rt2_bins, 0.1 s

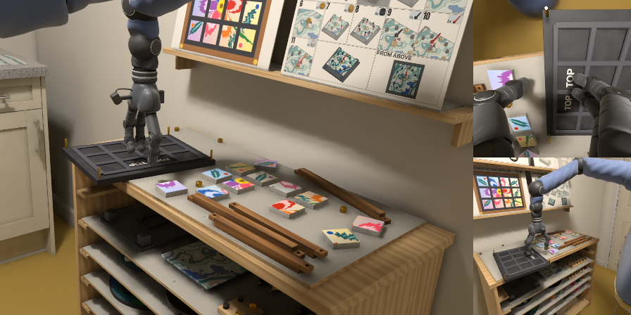R 651 -67 75, 0 0 -100, 42 91 0, 82, tips 0 -55 177, 15 50 178, -15 51 178. Base. Camera -245 -902 493, 80 50 -33, 55 -83 7

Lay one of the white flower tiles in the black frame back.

0 122 108 127 129 127 130 130 128 130 128 128 128 128 128 128 128 128 128 128
